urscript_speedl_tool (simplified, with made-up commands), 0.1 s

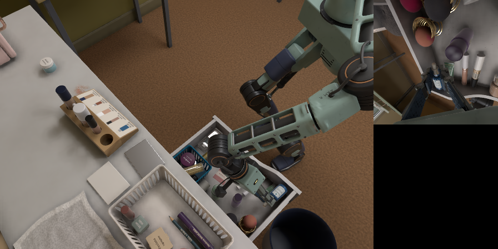R 226 856 221, 57 79 -23, -55 57 61, 19. Base. Camera 921, -2 86 50, 100 3 0

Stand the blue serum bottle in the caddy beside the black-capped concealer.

speedl(in_tool([-0.019, -0.065, -0.201, -0.24, 0.58, -0.12]), a=5)
rq_move(234)
set_base([0.000, 0.000, 0.00])
